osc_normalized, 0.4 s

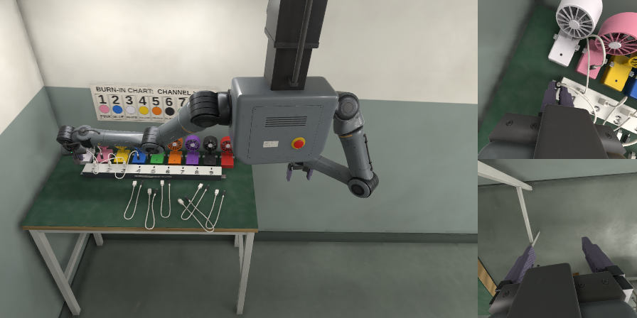R 219 -234 26, 0 0 -100, 0 -100 0, 94. L 358 808 104, 43 7 -90, 14 -99 -1, 11. Base. Camera -945 324 1133, 76 -16 -63, -15 -99 7

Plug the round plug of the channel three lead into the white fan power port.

[0.000, 0.000, 0.000, 0.000, 0.000, 0.000, -1.00, 0.296, 0.016, -0.116, 0.029, -0.179, 0.321, 1.00, 0.000, 0.000, 0.000]
